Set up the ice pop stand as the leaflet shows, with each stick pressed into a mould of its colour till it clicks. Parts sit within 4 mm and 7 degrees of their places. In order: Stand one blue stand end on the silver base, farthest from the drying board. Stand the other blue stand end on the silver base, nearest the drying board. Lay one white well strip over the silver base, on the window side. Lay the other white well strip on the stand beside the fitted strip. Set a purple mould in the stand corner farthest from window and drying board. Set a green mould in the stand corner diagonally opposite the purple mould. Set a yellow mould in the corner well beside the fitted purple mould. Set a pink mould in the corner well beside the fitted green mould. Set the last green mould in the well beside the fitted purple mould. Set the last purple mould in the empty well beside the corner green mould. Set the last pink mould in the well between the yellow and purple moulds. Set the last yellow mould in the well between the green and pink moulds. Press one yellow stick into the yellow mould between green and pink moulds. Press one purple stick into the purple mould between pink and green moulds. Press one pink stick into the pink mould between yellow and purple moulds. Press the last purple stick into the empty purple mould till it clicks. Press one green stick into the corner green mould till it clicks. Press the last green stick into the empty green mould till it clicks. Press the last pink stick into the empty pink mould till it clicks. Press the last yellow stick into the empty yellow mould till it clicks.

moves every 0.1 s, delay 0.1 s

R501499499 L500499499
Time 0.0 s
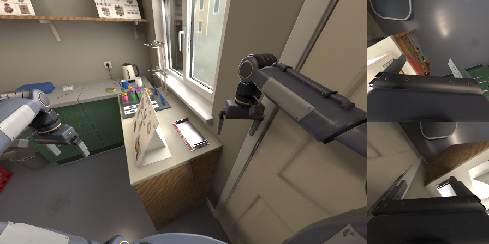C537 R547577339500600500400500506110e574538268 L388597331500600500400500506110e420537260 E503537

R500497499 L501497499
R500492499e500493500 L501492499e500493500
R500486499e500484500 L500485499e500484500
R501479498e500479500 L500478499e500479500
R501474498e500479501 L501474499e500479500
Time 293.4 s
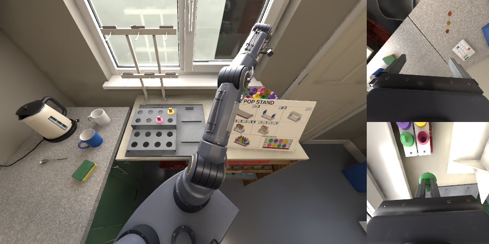C553 R584605415500600500499500400011e543563350 L350593221500600500429500430110e424533196 E455553

B491491500
B482481501
B474471502
B467464502
B463459501
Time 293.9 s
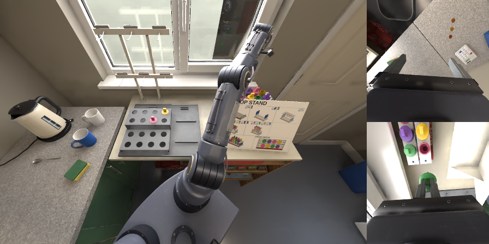C553 R584605415500600500499500400011e541563350 L350593220500600500429500430110e422533196 E455553

B459455501
B460456502
B461459502
B465463501
B472469501
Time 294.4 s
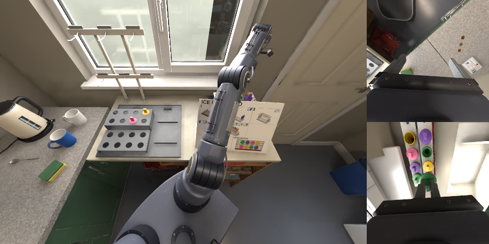C553 R584606415499600500499500400011e540563350 L350593221500600500429500430110e421533196 E455553

B479477501
B488487501
hold
hold
hold
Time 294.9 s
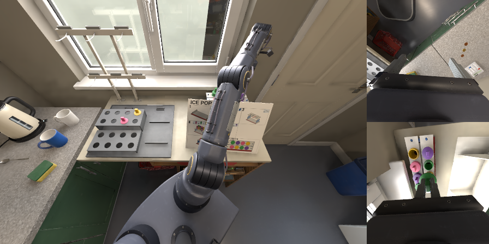C553 R584605415500600500499500400011e543563350 L350593220500600500429500430110e424533196 E455553

hold
hold
hold
hold
R502508496
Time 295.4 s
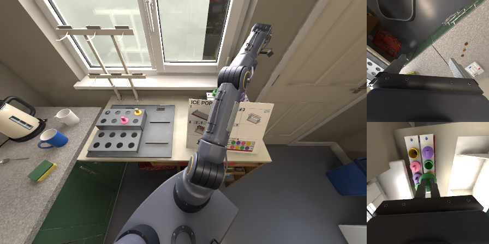C553 R584605415500600500499500400011e543563350 L350593221500600500429500430110e424533196 E455553

R504518495
R503524496
R502527497
R501529498
R500529499
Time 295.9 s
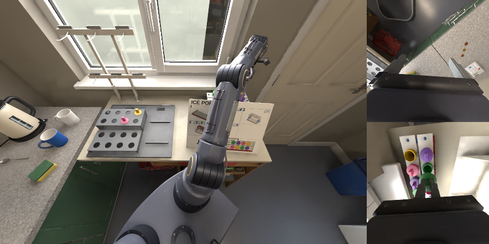C553 R585619414499600500499500400011e541561350 L350593221500600500429500430110e424533196 E455553

R500530498
R501530499
R500526499
R500523498
R500517499
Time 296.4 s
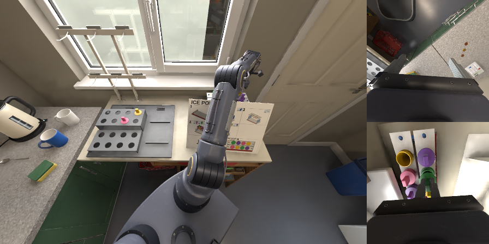C553 R585634414500600500499500400011e540562351 L350593221500600500429500430110e424533196 E455553

R500511499
R500505498
hold
R501498499
hold
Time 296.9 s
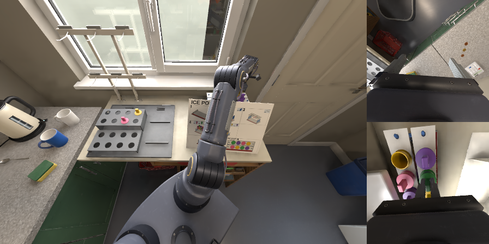C553 R585638414500600500499500400011e540564352 L350593221500600500429500430110e424533196 E455553

hold
hold
hold
R500499498
hold
R500498498
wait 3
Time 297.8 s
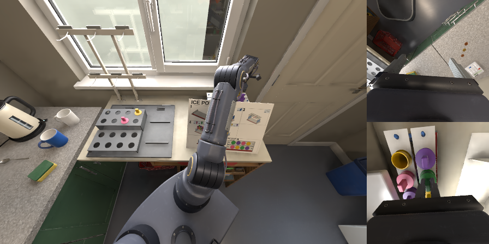C553 R585638413500600500499500400011e540563352 L350593221500600500429500430110e424533196 E455553

R500503499
R499507499
R499507499
R500509499
R500510499500500500500
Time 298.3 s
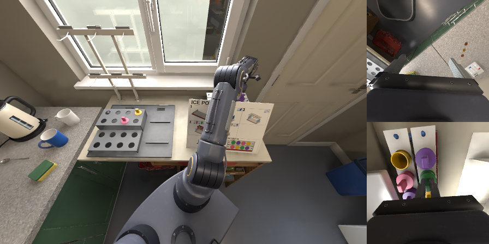C553 R585639414500600500499500400011e540563352 L350593221500600500429500430110e424533196 E455553

hold
R500510499
R500509499
R500504499
R500500499
R500499499
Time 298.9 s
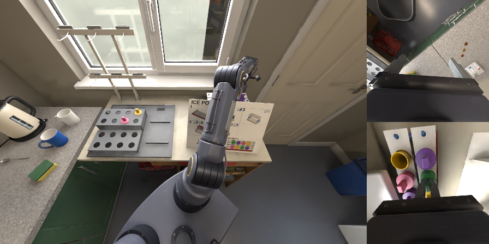C553 R585639414500600500499500400011e540563352 L350593221500600500429500430110e424533196 E455553

hold
hold
R500499498500501500517
hold
R500499499500500500500
hold
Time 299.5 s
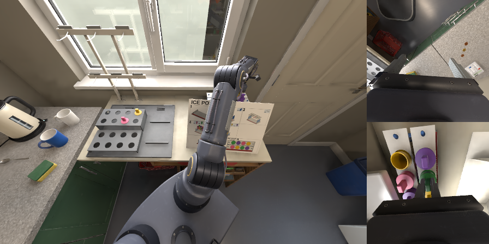C553 R585639414500600500498500400019e540563352 L350593221500600500429500430110e424533196 E455553

R500497499
R500489498
R499479498e496495497
R490472497
R478470496
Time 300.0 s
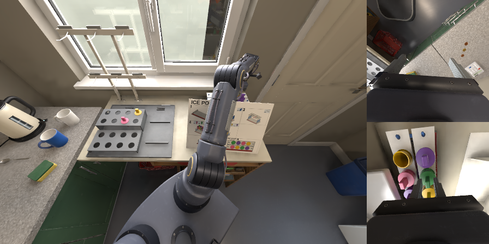C553 R584633413500600500498500400028e538560350 L350593221500600500429500430110e424533196 E455553

R464480493
R453492491
R449499490
R447499490
R447499489
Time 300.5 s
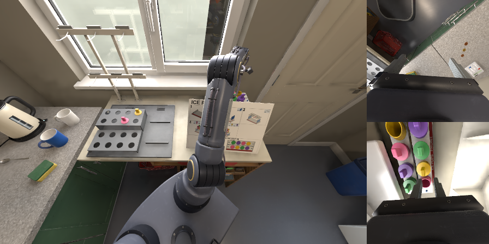C553 R564626410500600500498500400028e529550342 L350593221500600500429500430110e424533196 E455553

R449499490
R449499490
R449499490e485490487
R448499490
R448500491
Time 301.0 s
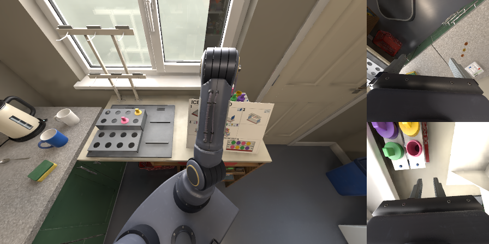C553 R535626406500600500498500400028e521541333 L350593221500600500429500430110e424533196 E455553

R449500491
R449499491
R449499490
R448500490
R450500490
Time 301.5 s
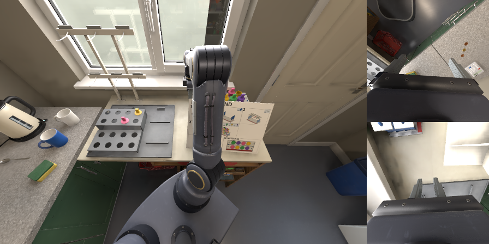C553 R503626400500600500498500400028e512539328 L350593221500600500429500430110e424533196 E455553

R450500489
R449501488500499500500e477501497
R450501487e476502497
R448502486e476504497
R451502485e477505497
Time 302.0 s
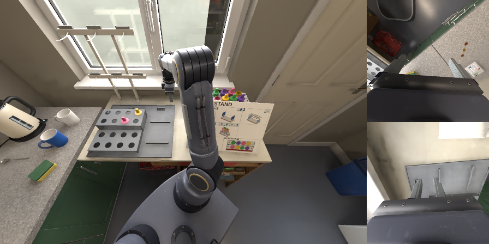C553 R475627394501600500499500400028e501540326 L350593221500600500429500430110e425533196 E455553

R452503485500500501500e476505497
R450503484
R450504483
R452504482
R452504482
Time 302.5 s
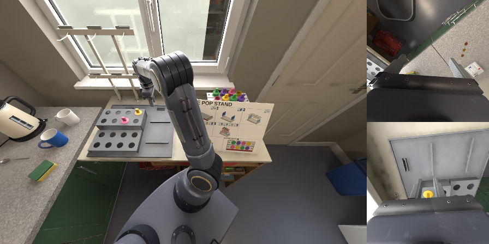C553 R447629386500600500499500400028e487544325 L350593220500600500429500430110e425533196 E455553

R452504482
R452505482
R451505482
R454504483e469520495
R456504484e470521494
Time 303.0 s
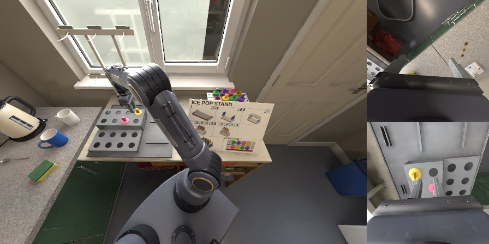C553 R420632376500600500499500400028e471552322 L350593220500600500429500430110e425533196 E455553

R466503487
R478502491
R490500496
hold
hold
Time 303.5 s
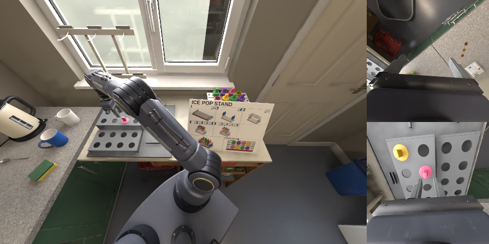C553 R406633371500600500499500400028e464558321 L350593220500600500429500430110e425533196 E455553

R502500500
hold
hold
R502499501
R503500501
hold
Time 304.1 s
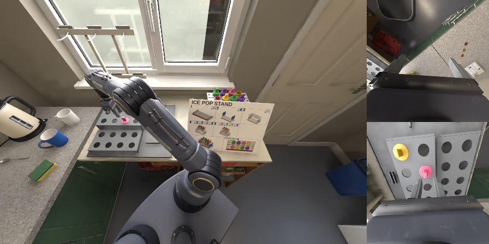C553 R406633372500600500499500400028e464558321 L350593220500600500429500430110e425533196 E455553

R502499500
hold
hold
R501506502500499500500
R501514503
R502521503500499500500
